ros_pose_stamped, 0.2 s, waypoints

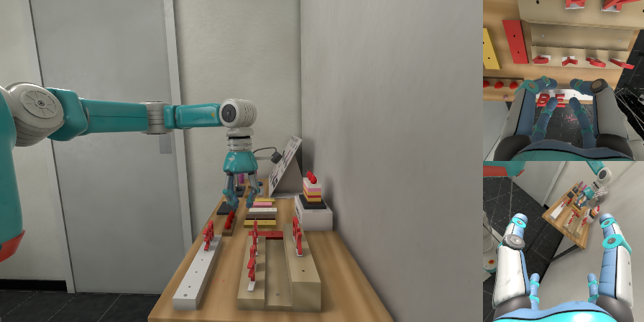R 447 -91 314, -22 88 -43, 98 19 -11, 126, tips 0 -73 123, 72 0 123, 0 72 123, -72 0 123. L 377 506 153, 0 -1 -100, 85 -53 1, 31, tips 0 22 123, 22 0 123, 0 -22 123, -22 0 123. Camera 543 -60 340, -27 95 -14, 96 27 -5
right_pose: {position: {x: 0.4473, y: -0.0909, z: 0.3135}, orientation: {x: -0.560, y: -0.633, z: -0.303, w: 0.440}}
right_gripper: {position: 0.1261}
right_thumb: {thumb_x: 0.0000, thumb_y: -0.0725, thumb_z: 0.1232}
right_index: {index_x: 0.0724, index_y: 0.0000, index_z: 0.1233}
right_middle: {middle_x: 0.0000, middle_y: 0.0724, middle_z: 0.1233}
right_ring: {ring_x: -0.0724, ring_y: 0.0000, ring_z: 0.1233}
left_pose: {position: {x: 0.3772, y: 0.5064, z: 0.1529}, orientation: {x: 0.875, y: 0.485, z: -0.002, w: 0.007}}
left_gripper: {position: 0.0312}
left_thumb: {thumb_x: 0.0000, thumb_y: 0.0222, thumb_z: 0.1229}
left_index: {index_x: 0.0221, index_y: 0.0000, index_z: 0.1229}
left_middle: {middle_x: 0.0000, middle_y: -0.0224, middle_z: 0.1232}
left_ring: {ring_x: -0.0222, ring_y: 0.0000, ring_z: 0.1230}

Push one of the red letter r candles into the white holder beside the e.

right_pose: {position: {x: 0.4472, y: -0.0910, z: 0.3136}, orientation: {x: -0.560, y: -0.633, z: -0.303, w: 0.441}}
left_pose: {position: {x: 0.4268, y: 0.5113, z: 0.1578}, orientation: {x: 0.871, y: 0.492, z: -0.004, w: 0.006}}
left_gripper: {position: 0.0311}
left_thumb: {thumb_x: 0.0000, thumb_y: 0.0227, thumb_z: 0.1224}
left_index: {index_x: 0.0221, index_y: 0.0000, index_z: 0.1224}
left_middle: {middle_x: 0.0000, middle_y: -0.0220, middle_z: 0.1223}
left_ring: {ring_x: -0.0222, ring_y: 0.0000, ring_z: 0.1223}
